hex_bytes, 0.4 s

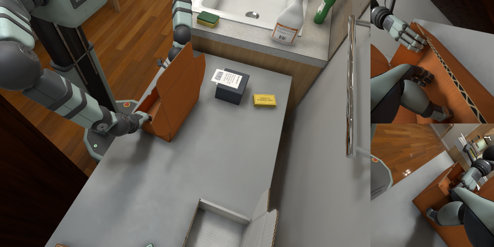R -170 742 452, 1 100 1, 40 -1 91, 9, tips 15 47 99, 17 70 106, 3 68 104, -11 72 102. L -62 759 586, 8 100 -3, 36 0 93, 66, tips 12 0 105, 17 -80 105, 3 -77 105, -11 -79 102. Base. Camera 773, 0 84 54, 100 0 0

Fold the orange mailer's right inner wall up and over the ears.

7FE7F8845800800800FFF7FF7CF82E80082780980A81A8067FF7D980080080080080080080030D8008008008008008007FB7EE7FA800800800800800800
